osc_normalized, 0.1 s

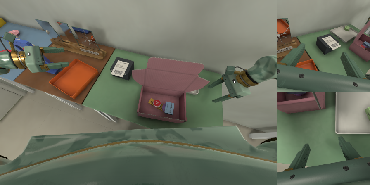R 333 -391 114, 0 34 -94, 100 -8 -3, 71. L 502 328 226, 42 -84 -35, -89 -45 0, 90. Base. Camera 133 -3 576, 43 -2 -90, -5 -100 0

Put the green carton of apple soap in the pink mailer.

[0.145, -0.021, -0.006, -0.044, -0.009, 0.060, -0.29, 0.000, 0.000, 0.000, 0.000, 0.000, 0.000, -0.64, 0.000, 0.000, 0.000]
